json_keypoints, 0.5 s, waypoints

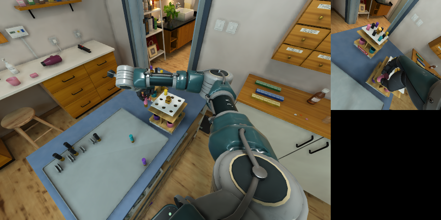R 600 -279 251, 1 0 -100, 40 -92 0, 11, tips 15 34 124, 23 59 125, 5 62 125, -10 42 57, -22 42 51. Base. Head -39 48. Camera 159 -54 715, 50 -42 -76, -63 -78 2
{"arm": {"points": [598.6, -279.4, 370.7, 593.4, -265.1, 250.7, 605.7, -293.6, 250.8], "thumb": [15.3, 34.4, 123.6], "index": [23.1, 58.7, 124.9], "middle": [5.4, 62.0, 125.2], "ring": [-10.3, 41.8, 56.6], "little": [-21.9, 41.8, 51.1]}, "base": [0.0, 0.0, 0.000], "head": [-0.683, 0.837]}

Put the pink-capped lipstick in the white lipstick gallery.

{"arm": {"points": [506.7, -352.0, 402.6, 503.6, -342.7, 282.6, 511.5, -361.1, 282.6], "thumb": [16.2, 51.5, 117.6], "index": [21.8, 51.3, 122.3], "middle": [5.4, 51.9, 121.1], "ring": [-10.5, 41.9, 56.5], "little": [-21.3, 41.4, 51.2]}}
